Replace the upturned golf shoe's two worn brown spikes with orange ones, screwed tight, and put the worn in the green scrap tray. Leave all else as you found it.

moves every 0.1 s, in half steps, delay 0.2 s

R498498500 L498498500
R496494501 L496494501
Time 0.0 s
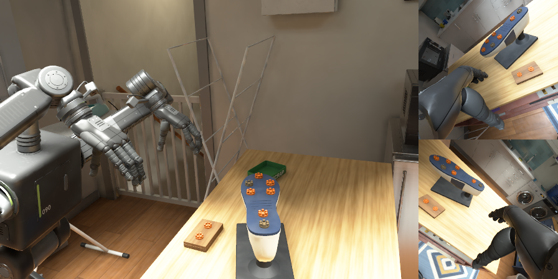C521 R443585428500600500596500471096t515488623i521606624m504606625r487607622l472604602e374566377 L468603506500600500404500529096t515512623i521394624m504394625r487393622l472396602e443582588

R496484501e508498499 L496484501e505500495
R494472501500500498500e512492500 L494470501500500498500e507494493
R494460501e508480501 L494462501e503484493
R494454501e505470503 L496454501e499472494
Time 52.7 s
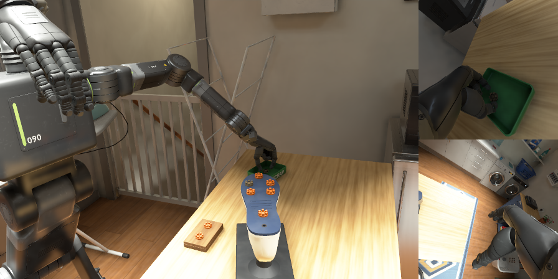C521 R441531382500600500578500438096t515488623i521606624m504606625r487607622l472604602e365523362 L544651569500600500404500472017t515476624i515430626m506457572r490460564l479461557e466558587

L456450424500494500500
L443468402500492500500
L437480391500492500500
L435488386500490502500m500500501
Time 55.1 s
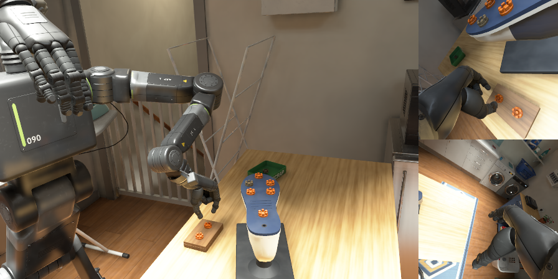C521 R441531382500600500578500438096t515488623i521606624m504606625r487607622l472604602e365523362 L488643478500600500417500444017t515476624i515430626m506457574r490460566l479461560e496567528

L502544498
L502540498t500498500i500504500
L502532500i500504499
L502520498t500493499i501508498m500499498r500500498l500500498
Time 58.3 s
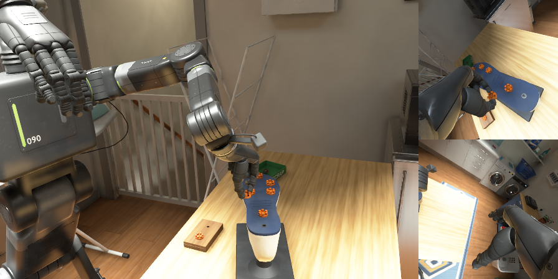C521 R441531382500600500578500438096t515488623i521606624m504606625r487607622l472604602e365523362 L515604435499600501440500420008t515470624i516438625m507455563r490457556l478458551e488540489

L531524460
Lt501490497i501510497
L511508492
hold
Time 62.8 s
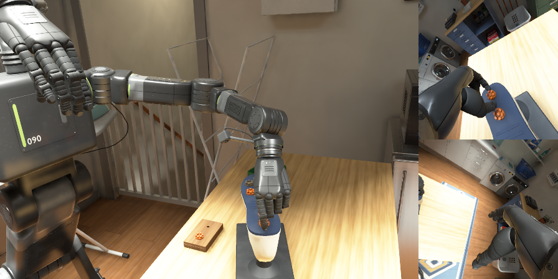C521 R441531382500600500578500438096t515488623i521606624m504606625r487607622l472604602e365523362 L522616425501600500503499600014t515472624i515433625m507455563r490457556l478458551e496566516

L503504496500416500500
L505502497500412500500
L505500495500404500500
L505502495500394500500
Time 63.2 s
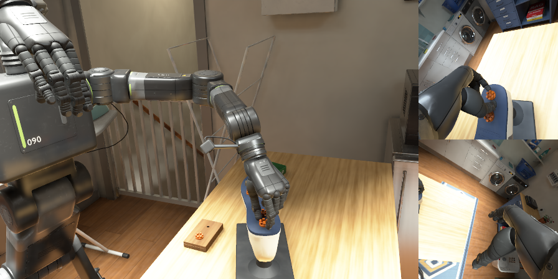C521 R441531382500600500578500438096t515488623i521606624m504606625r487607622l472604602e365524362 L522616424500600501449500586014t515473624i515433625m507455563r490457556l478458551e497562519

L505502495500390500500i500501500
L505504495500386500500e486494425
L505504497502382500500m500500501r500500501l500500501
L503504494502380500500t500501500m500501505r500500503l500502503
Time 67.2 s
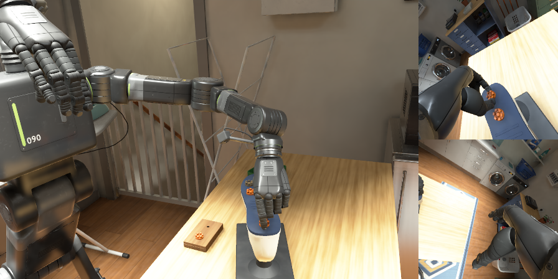C521 R441531382500600500578500438096t515488623i521606624m504606625r487607622l472604602e365523362 L522616424501600500518500598007t514467624i515436625m507455563r490457556l478458551e496566515

L509506495502536500500t500501500
L507504495500496500500t500501500i500498500
L507504497502458500500t499501500i500498500
L506504499502426500500t500502500i500497500
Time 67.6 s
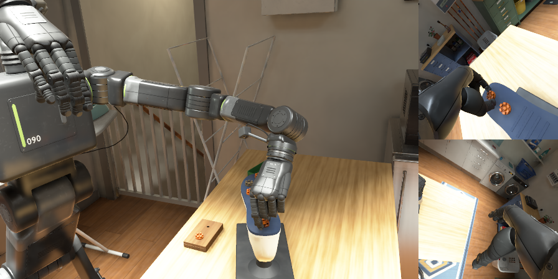C521 R441531382500600500578500438096t515488623i521606624m504606625r487607622l472604602e365523362 L522616424500600500552500585009t514469624i515434625m507455563r490457556l478458551e493568500

L504504499500412500500
L505504497498410500500t500501500i500498500
L503504494498414502500
L503502494498416502500e504486549
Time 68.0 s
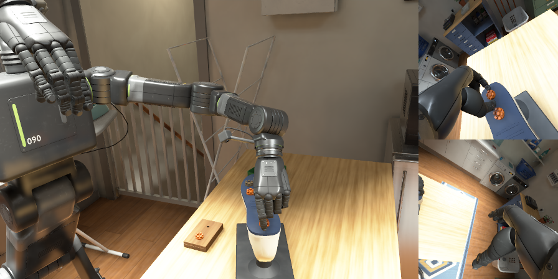C521 R441530382500600500578500438096t515488623i521606624m504606625r487607622l472604602e365523362 L522616425501600501505499600013t514471624i515432625m507455563r490457556l478458551e496569514

L505502495500418500500
L505502495500414500500
L505502495500406500500
L505502497500394500500t500501500i500501500m500500501r500500501l500500501
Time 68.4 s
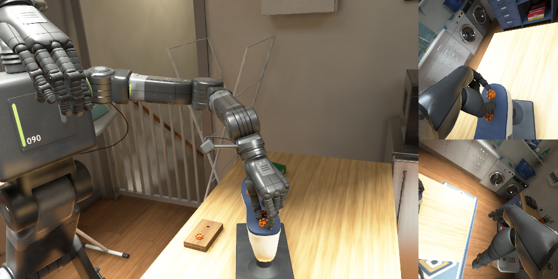C521 R441531382500600500578500438096t515488623i521606624m504606625r487607622l472604602e365523362 L522616425500600501448500586013t514471624i515431625m507455563r490457556l478458551e496567520

L505502497500386500500e495496444
L505502495500384500500m500501504r500500503l500501501
L505502495502382498500t501501500m500501505r500500503l500500501
L503504494502380500500t501502500m499500506r500500504l501501503e473500404
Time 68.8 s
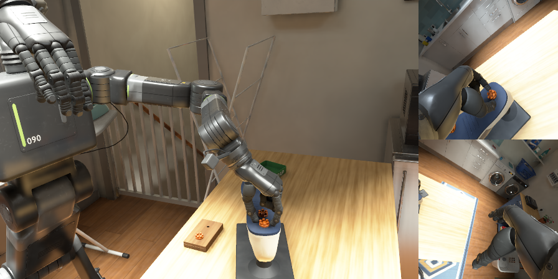C521 R441531382500600500578500438096t515488623i521606624m504606625r487607622l472604602e365523362 L522616425500600499404500529013t514472624i515432625m507456564r490457557l478458551e495568511

L503504494502380500500m499500505r500502505
L503504494504382501500t501499500m500500506r500502507l501502507e455490402
L503506494504402503500t501496500i500504500m500500504r500502505
L503506492502430502500
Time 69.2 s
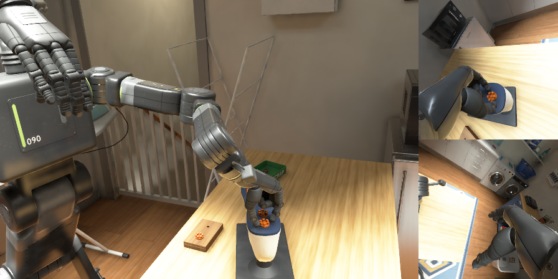C521 R441531382500600500578500438096t515488623i521606624m504606625r487607622l472604602e365523362 L522616424501600499414500449015t514474624i515432625m506457571r490459562l478460555e489568490

L505506493500462502500t501501500i500504500
L505506493t500502500i500504500
Li500504500
L507506495502500500500t500499500i500501500
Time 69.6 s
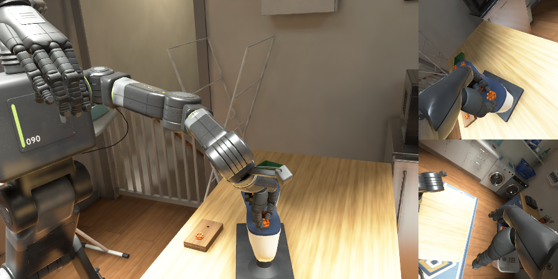C521 R441531382500600500578500438096t515488623i521606624m504606625r487607622l472604602e365523362 L522616424500600499443500418012t515473624i516435625m506456574r490460566l479461560e480567474

Lt501493499i501505498m500500499r500500499l500500499
Lt501488498i501509497m500500497r500500497l501500497
L506506491500506502500t501487497i501511497
L505506493500520502500i502511497m500500497r500500497l501500497
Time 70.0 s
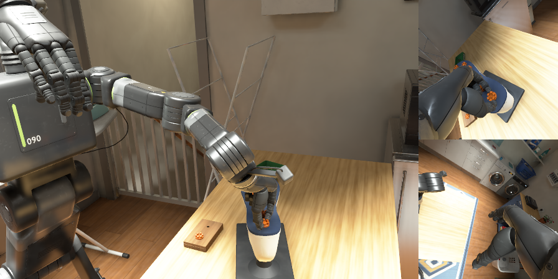C521 R441531382500600500578500438096t515488623i521606624m504606625r487607622l472604602e365523362 L522616424501600500443500418010t515472624i516438625m506456573r490460566l479461559e480567473

L505506497500542500500i502512496m500500497r500500497l501500497
L505506497500570500500m500500497r500500497e559498599
L505506497500592502500m500500497r500500497l500500498
L502506498500606502500
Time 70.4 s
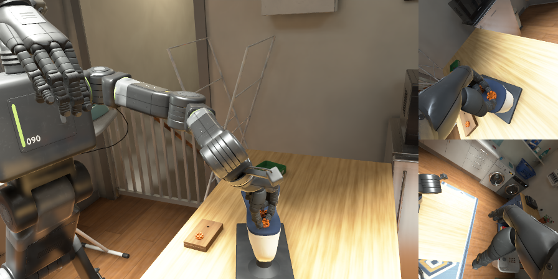C521 R441531382500600500578500438096t515488623i521606624m504606625r487607622l472604602e365523362 L522616424501600500428501431008t516470624i516438625m506456569r490460562l479461555e483568478

L502506498500612502500t500489497m500500497r500499497l500499498
L502506498500616502500e539488626
L500506498500618502500i502511497m500500497l500499498
L500506498500620500500r499499498l500499499
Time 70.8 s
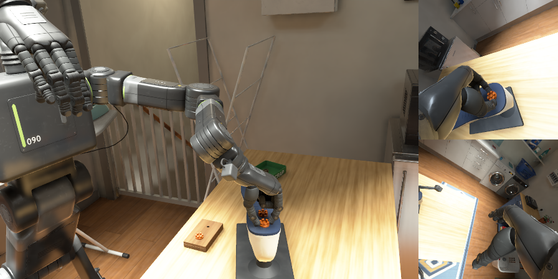C521 R441531382500600500578500438096t515488623i521606624m504606625r487607622l472604602e365523362 L522616424500600500400500499008t516470624i516439625m507456566r490460558l479460553e493567498

L500506498500612500500e511488593
L502506498500602502500m500499499r500499499l500499499e507480570
L503506496500590502500
L503506496500586502500t499492498m500499499r500498499
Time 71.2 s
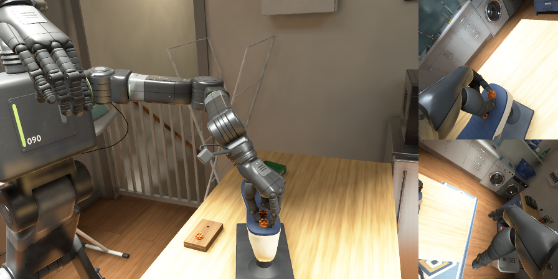C521 R441531382500600500578500438096t515488623i521606624m504606625r487607622l472604602e365523362 L522616424501600501430500571007t516468624i516437626m507456564r490459556l479459551e496566516

L504506499500582502500
L504506499500582502500
L505508497502584502500
L507506497502586502500
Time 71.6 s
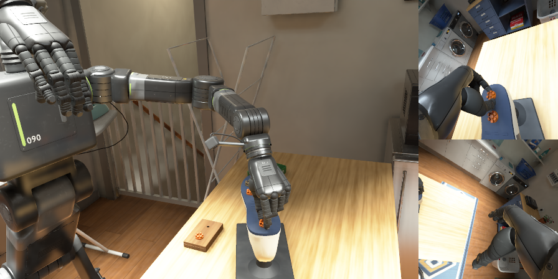C521 R441531382500600500578500438096t515488623i521606624m504606625r487607622l472604602e365523362 L522616424501600500482500598007t514468624i516436626m507455563r490457556l478458551e496566519

L507506497502586502500t501494498i501509497
L509508495500574500500t500498499i500503499
L509506493500550500500t500501500i500499500
L507506495502512500500t500501500i500498500
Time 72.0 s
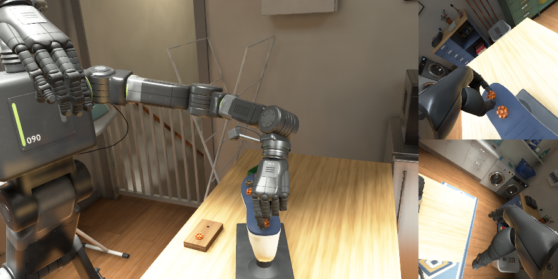C521 R441531382500600500578500438096t515488623i521606624m504606625r487607622l472604602e365523362 L522616424500600500540500592008t514469624i515437625m507455563r490457556l478458551e495569508

L507506497502474500500t500501500i501498500
L506504499502440500500t500502500i500497500
L504504499502418502500t500502500i500496501
L505504497500412502500e517478598
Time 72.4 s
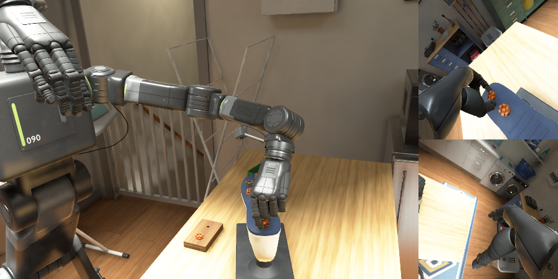C521 R441531382500600500578500438096t515488623i521606624m504606625r487607622l472604602e365523362 L522616424501600500541500591011t514471624i516435625m507455563r490457556l478458551e494569503

L505504497498416500500i500498500
L503504496498420500500
L503504494500416502500e504484539
L505504495500414502500
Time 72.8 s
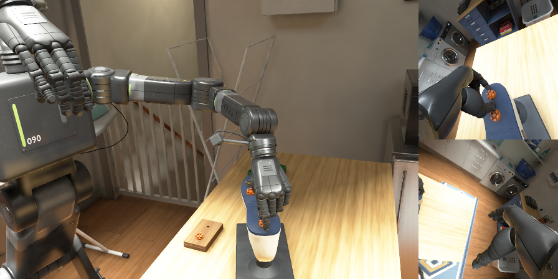C521 R441531382500600500578500438096t515488623i521606624m504606625r487607622l472604602e365523362 L522616425501600500483500599014t514472624i516431626m507455563r490457556l478458551e496567518

L505504495500408500500
L505504497500400500500
L505504495500390500500
L505504495502384500500
